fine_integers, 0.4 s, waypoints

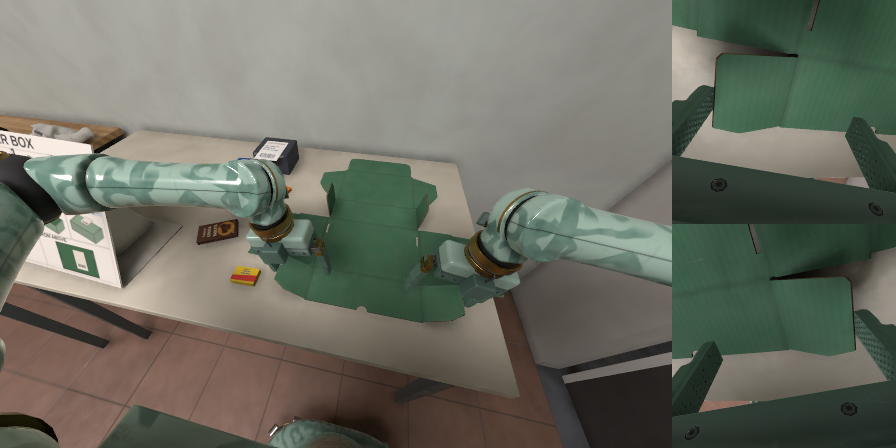R 427 -139 59, -1 21 -98, 1 -98 -21, 110. L 424 142 58, 1 -21 -98, 1 -98 21, 110. Base. Head 12 48. Camera 199 16 466, 65 14 -74, 21 -98 0
42704,-13868,5924,-29329,-123,77,11000,42435,14176,5839,29253,120,97,11000,0,0,0,2092,8380

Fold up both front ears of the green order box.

42653,-14408,8480,-27743,-111,90,11000,42452,14777,8445,27622,124,83,10930,-23,-13,-1,2054,8379
